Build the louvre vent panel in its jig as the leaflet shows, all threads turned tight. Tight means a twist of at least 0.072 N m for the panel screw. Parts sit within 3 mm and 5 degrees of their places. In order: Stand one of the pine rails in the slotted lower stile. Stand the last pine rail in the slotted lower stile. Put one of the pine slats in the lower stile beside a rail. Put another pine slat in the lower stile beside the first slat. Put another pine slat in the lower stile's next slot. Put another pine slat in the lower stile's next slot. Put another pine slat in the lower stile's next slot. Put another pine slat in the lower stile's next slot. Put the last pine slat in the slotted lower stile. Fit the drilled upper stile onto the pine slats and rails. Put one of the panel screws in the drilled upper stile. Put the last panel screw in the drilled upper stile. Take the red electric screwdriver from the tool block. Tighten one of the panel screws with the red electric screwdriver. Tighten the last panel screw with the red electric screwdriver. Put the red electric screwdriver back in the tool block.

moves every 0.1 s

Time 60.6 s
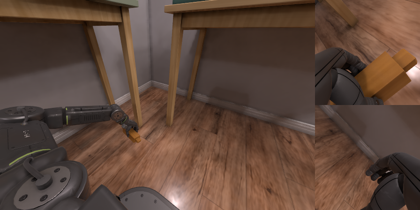C536 R638575275507599512547486587066t513500604i517579606m504579605r489579602l477577591e621562180 L463635355487597478431476432038t512486604i516435605m503435605r489436602l476437592e398560306 E533536

L565464484505495497500
L565464484505496497500
L565464484505496497500
L565464484505495497500e533500532
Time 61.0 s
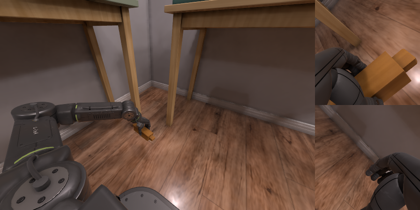C536 R638575275507599512547486587066t513500604i517579606m504579605r489579602l477577591e621562180 L484624351491598483434481428038t512486604i516435605m503435605r489436602l476437592e404561313 E533536

L565464484505495497500
L565464484505495497500
L565464484505496498500
L565465484506496498500
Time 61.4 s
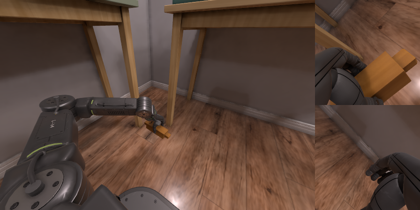C536 R638575275507599512547486587066t513500604i517579606m504579605r489579602l477577591e621562180 L504613346494599488437487423038t512486604i516435605m503435605r489436602l476437592e417560323 E533536

L565464484506496497500e559487531
Re500497498 L565465483505495497500t501454479l501503500e563474527
L565464483505495497500e567460521
L564465483505496497500e568452514
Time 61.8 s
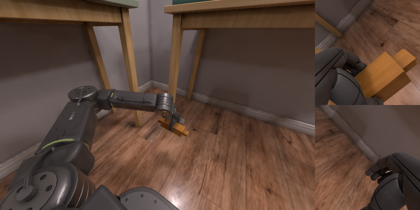C536 R638576275507599512547486587066t513500604i517579606m504579605r489579602l477577591e621562179 L525602341497600493441493420038t512486604i516435605m503435605r489436602l476436592e437554332 E533536

L560466485505496498500e565447506
L555468487505496498500e561445498
L544474489504497498500e550452493
L533480492504497498500e538462491
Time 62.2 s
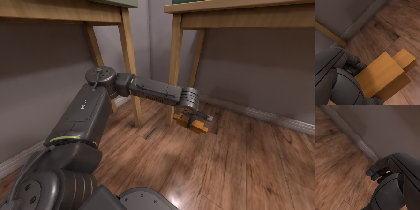C536 R638576275507599512547486587066t513500604i517579606m504579605r489579602l477577591e621562179 L543592336499600498444498417038t512486604i516435605m503435605r489436602l476436592e456538333 E533536

L520488495e523477493
Le512487495
hold
hold
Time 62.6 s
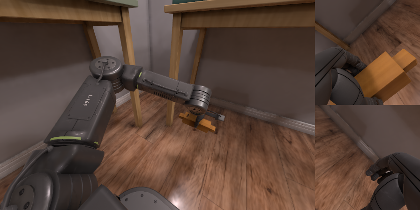C536 R638575275507599512547486587066t513500604i517579606m504579605r489579602l477577591e621562179 L548589335500600500446500416038t512486604i516435605m503435605r489436602l476436592e462532331 E533536

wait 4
L499499500
hold
hold
L499498500
R499496500e500499501 L499496500e500498501
R499492500e500495501 L499492500e500495501
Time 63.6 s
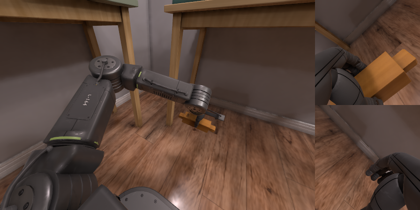C536 R638575275507599512547486587066t513500604i517579606m504579605r489579602l477577591e621562179 L548589335500600500445500416038t512486604i516435605m503435605r489436602l476436592e462531331 E533536

R499487500e500489501 L499488500e500489500
R500483500e500484500 L499484500e500484500
R500479500e500480500 L499479500e500479500
R500474500e500476500 L500474500e501475500
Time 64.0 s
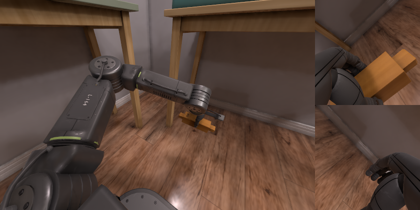C536 R638575275507599512547486587066t513500604i517579606m504579605r489579602l477577591e621562180 L548589335500600500445500416038t512486604i516435605m503435605r489436602l476436592e461531331 E533536

R499470500e500473501 L500470500e500473500
R499466499e501472502 L500466500e500471499
R499468499e501474502 L499468500e500472500
R500468500e501473502 L499468500e500471500
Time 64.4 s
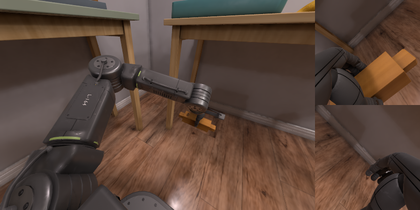C536 R638574275507599512547486587066t513500604i517579606m504579605r489579602l477577591e621562180 L548588335500600500445500416038t512486604i516435605m503435605r489436602l476436592e461531331 E533536

R500469500e500471502 L499468500e500470500
R500468500e500470501 L500469499t502454479i501527492r500506499l499503500e500470500
R499469500e500471501 L500469499e500471500
R499471500e500472500 L500472499e501472500
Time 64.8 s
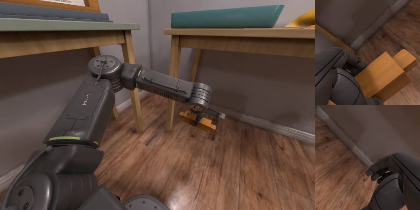C536 R638574275507599512547486587066t513500604i517579606m504579605r489579602l477577591e621562180 L548588335500600500445500416039t512486604i519435605m503435605r489436602l476436592e461531331 E533536

R499471500e500472500 L499471500e500472500
R499472499e500472500 L499472500e500473500
R500472499e500474500 L499472500e500474500
R500473499e500475501 L499473500e500474500
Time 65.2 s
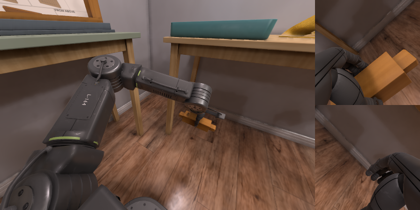C536 R638574275507599512547486587066t513500604i517579606m504579605r489579602l477577591e621562180 L548588335500600500445500416039t512486604i519435605m503435605r489435602l476436592e461531331 E533536

R500473500e500475501 L499473500i498526493l501504500e500474500
R499473500e500474501 L499472500e501474500
R499472500e500473501 L500472500e501474500
R499474500e500474500 L500474500e501475500
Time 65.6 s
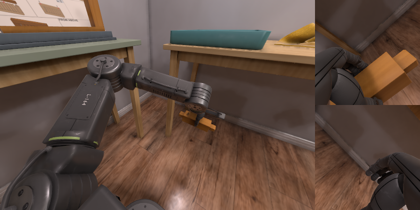C536 R638574275507599512547486587066t513500604i517579606m504579605r489579602l477577591e621562180 L548587335500600500445500416039t512486604i519435606m503435605r489435602l476436592e461531331 E533536

R499475500e500476500 L500476499e501476501
R499473500e500474501 L499473499e501474500
R499472500e500474501 L499472499t504454479i498526492l500503500e500473500
R499471499e500474501 L499471500e500473500
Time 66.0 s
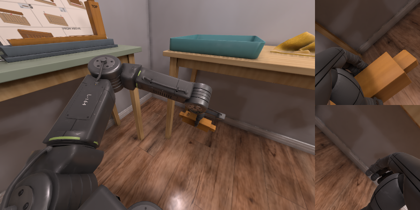C536 R638574275507599512547486587066t513500604i517579606m504579605r489579602l477577591e621562180 L548588335500600500445500416039t512486604i519435606m503435605r489435602l476436592e461531331 E533536

R499472499e500474501 L499472500e500473500
R499472500e500473501 L499472500e500473500
R499472500e500473501 L499472500e500473500
R499472500e500473501 L499472500e501474500
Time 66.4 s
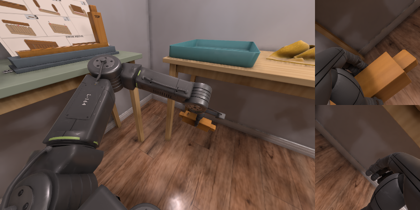C536 R638574275507599512547486587066t513500604i517579606m504579605r489579602l477577591e621562180 L548588335500600500445500416039t512486604i519435606m503435605r489436602l476436592e461531331 E533536

R499473499e500474501 L499473500e501474500
R499473499e500474501 L499473500e501474500
R500474500e500474500 L499474500e501474501
R500471500e500472501 L500471499e501472500
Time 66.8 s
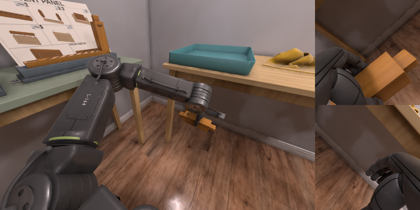C536 R638574275507599512547486587066t513500604i517579606m504579605r489579602l477577591e621562180 L548588335500600500445500416039t512486604i519435606m503435605r489436602l476436592e461531331 E533536

R499472500e500473501 L500472499e501473500
R499471500e500474501 L499472499e501474500
R499473499e500474501 L499473500e500474500
R499473500e500474501 L499473500l501503500e500474500
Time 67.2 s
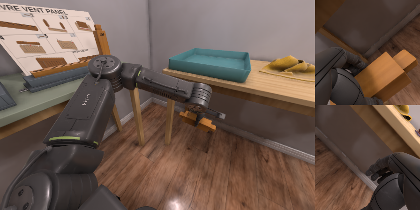C536 R638574275507599512547486587066t513500604i517579606m504579605r489579602l477577591e621562180 L548588335500600500445500416039t512486604i519435606m503435605r489436602l476436592e461531331 E533536

R499474499e500474501 L499474500e501474500
R499472500e500474501 L499472500e501474500
R499473500e500474501 L499473500e501474501
R499471500e500472501 L499471500e501472500
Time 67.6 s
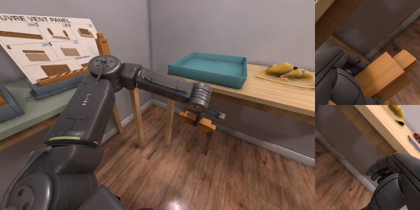C536 R638574275507599512547486587066t513500604i517579606m504579605r489579602l477577591e621562180 L548588335500600500445500416039t512486604i519435606m503435605r489436602l477436592e461531331 E533536

R499471499e500472501 L499471499e501472500
R499472499e500473500 L499472499e501473500
R499475499e500474500 L499475499e501475501
R499480500e500476499 L499480500e501478501
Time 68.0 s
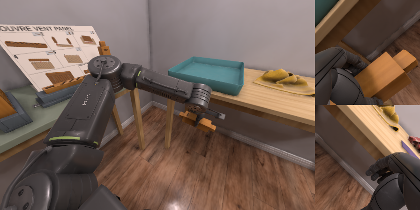C536 R638574275507599512547486587066t513500604i517579606m504579605r489579602l477577591e621562180 L548588335500600500445500416039t512486604i519435606m503435605r489436602l477436592e461531331 E533536

R499484500e500481500 L499484500t505454478i498527491e501483501
R499489500e500488500 L499489500e501489501
Le501494500
hold
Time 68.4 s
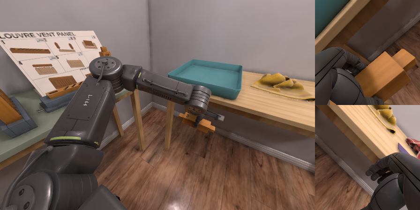C536 R638576275507599512547486587066t513500604i517579606m504579605r489579602l477577591e620562179 L548590335500600500445500416038t513486605i517435606m502436605r489436602l477437592e461532331 E533536

hold
hold
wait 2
R499496500 L499497499
R499493500e500493501 L499493499e501494500
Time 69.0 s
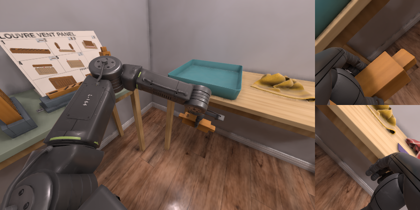C536 R638575275507599512547486587066t513500604i517579606m504579605r489579602l477577591e620562179 L548589335500600500445500416038t513486605i517435606m502436605r489436602l477437592e461531331 E533536

R499489499e500489500 L499489500e501490500
R499484499e500483500 L499484500e501485500
R498480499e500480501 L499480500e501481500
R498475500e500477502 L499475500t502454479i500528491r501506499e500477500
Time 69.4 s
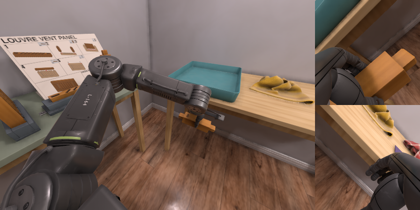C536 R638575275507599512547486587066t513500604i517579606m504579605r489579602l477577591e620563179 L548589335500600500445500416038t513486605i517435606m502436605r489436602l477437592e461532331 E533536

R499471500e501475502 L499471499e500474500
R499467500e501474504 L499467499e500472500
R499466500e501472503 L499466499e500471500
R499467499e501472503 L499467500e500470500
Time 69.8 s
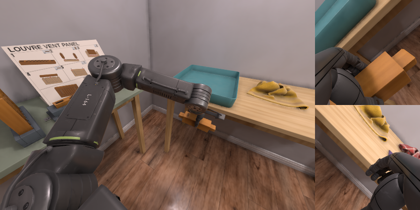C536 R638574275507599512547486587066t513500604i517579606m504579605r489579602l477577591e621563180 L548588335500600500445500416038t513486605i517435606m502436605r489436602l477437592e461532331 E533536

R499468499e500471502 L499468500e500470500
R499469499e500471501 L499469500e500470500
R499470500e500471501 L499470500e501471500
R499470500e500471501 L499470500e501471500
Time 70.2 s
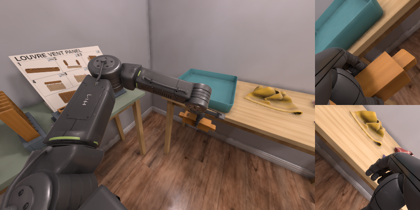C536 R638574275507599512547486587066t513500604i517579606m504579605r489579602l477577591e621563180 L548588335500600500445500416038t513486605i517435606m502436605r489436602l477437592e461532331 E533536

R499470500e500471501 L499470500e501471500
R499469499e500471501 L499469499e500471500
R499470499e500472501 L499470499e500472500
R499471499e500473501 L499471499e500473500
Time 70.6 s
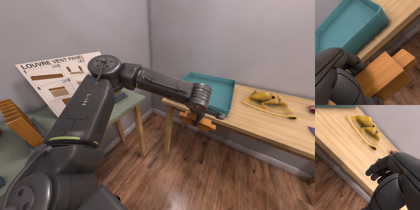C536 R638574275507599512547486587066t513500604i517579606m504579605r489579602l477577591e621563180 L548588335500600500445500416038t513486605i517435606m502436605r489436602l477437592e461532331 E533536

R499472500e500474502 L499472500e500474500
R498474500e500475501 L499474500e501475500
R498474500e500475502 L499474500e500475500
R498475499e500476501 L498475499e501476501
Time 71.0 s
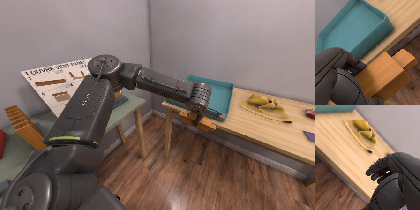C536 R638574275507599512547486587066t513500604i517579606m504579605r489579602l477577591e621563180 L548587335500600500445500416038t513486605i517435606m502436605r489436602l477437592e461532331 E533536

R499472499e500474501 L498473499e500473500
R499472499e500474502 L498472499e500473500
R499473500e500474501 L499473500e501474500
R499473500e500474501 L499473500e501474500
